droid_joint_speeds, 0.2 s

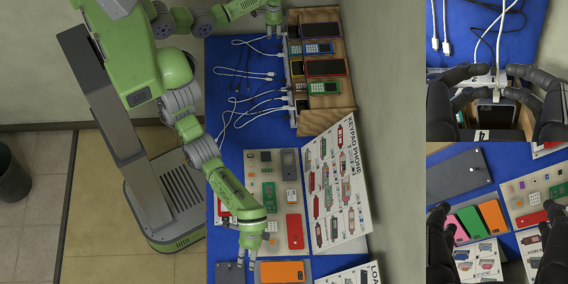R joints 88 -18 79 55 66 -155 -67, 99 -601 1006, 0 0 -100, 70 71 0, 126, tips 18 -74 147, 18 74 147, -18 74 147, -18 -74 147. L joints -4 34 16 52 136 126 23, 634 155 921, 1 -1 -100, 45 89 0, 19, tips 19 17 131, 18 -18 131, -18 -17 130, -18 17 130. Torso joints 784. Base. Camera -124 -968 2527, 17 44 -88, 88 -47 -6

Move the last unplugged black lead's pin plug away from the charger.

[-0.01, 0.01, -0.01, 0.00, -0.01, 0.00, 0.00, 0.00, 0.000, 0.000, 0.000, 0.000, 0.000, 0.000, 0.000, 0.000, 0.000, 0.000, 0.000, 0.000, -0.01, -0.33, 0.31, 0.27, -0.27, 0.42, -0.26, 0.85, 0.000, 0.000, 0.000, 0.000, 0.000, 0.000, 0.000, 0.000, 0.000, 0.000, 0.000, 0.000, 0.000, 0.000, 0.000, 0.00]
